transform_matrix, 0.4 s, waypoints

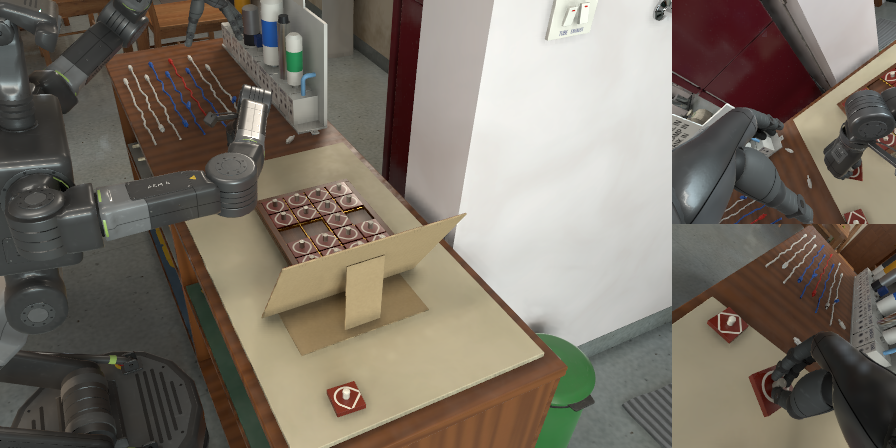R 493 152 106, 1 -4 -100, -7 100 -4, 5, tips 15 37 124, 24 57 126, 6 56 125, -10 40 58, -21 40 53. L 468 187 413, 0 0 -100, -100 0 0, 96, tips 15 12 123, 21 -106 124, 4 -106 125, -13 -107 122, -28 -104 102. Base. Camera 163 -1155 926, 33 72 -61, 91 -41 1
right matrix: -0.997 -0.074 0.011 0.493 -0.075 0.997 -0.035 0.152 -0.008 -0.036 -0.999 0.106; gripper: 0.005; thumb: 0.015 0.037 0.124; index: 0.024 0.057 0.126; middle: 0.006 0.056 0.125; ring: -0.010 0.040 0.058; little: -0.021 0.040 0.053
left matrix: -0.001 -1.000 -0.002 0.468 -1.000 0.001 -0.003 0.187 0.003 0.002 -1.000 0.413; gripper: 0.096; thumb: 0.015 0.012 0.123; index: 0.021 -0.106 0.124; middle: 0.004 -0.106 0.125; ring: -0.013 -0.107 0.122; little: -0.028 -0.104 0.102
base: 0.000 0.000 0.000

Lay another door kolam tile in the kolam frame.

right matrix: -0.954 -0.298 0.023 0.510 -0.299 0.952 -0.064 0.045 -0.003 -0.067 -0.998 0.116; gripper: 0.000; thumb: 0.017 0.051 0.119; index: 0.022 0.048 0.123; middle: 0.006 0.051 0.122; ring: -0.010 0.041 0.057; little: -0.021 0.042 0.051
left matrix: 0.001 -1.000 -0.003 0.469 -1.000 -0.001 0.000 0.187 0.000 0.003 -1.000 0.413
base: 0.000 0.000 0.001
